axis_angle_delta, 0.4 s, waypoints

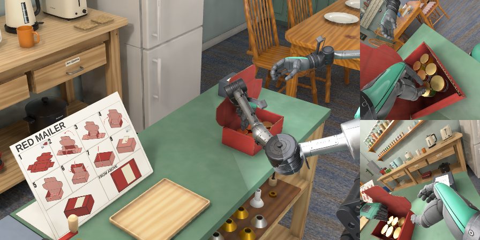R 547 -247 989, 12 92 -38, 99 -12 0, 49, tips 15 15 125, 21 79 125, 4 79 125, -13 79 121, -27 81 109. L 553 42 893, 10 0 -100, 5 100 1, 0, tips 15 -36 125, 16 -57 126, 6 -44 74, -10 -40 66, -21 -39 59. Base. Camera -76 1454 1805, 47 -72 -50, -83 -55 1

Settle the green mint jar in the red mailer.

right position: 6.5 2.8 -2.4; rotation: 0.51 0.08 -0.86 4.5; gripper: 4.9; thumb: 0.0 0.0 0.0; ring: 0.0 0.0 0.0; little: 0.0 0.0 0.0
left position: 0.1 -0.1 -0.9; thumb: 0.0 0.0 0.0; index: 0.0 0.0 0.0; middle: 0.0 0.0 0.1; ring: 0.0 0.0 0.0; little: 0.0 0.0 0.0
base: 0.0 0.0 0.0
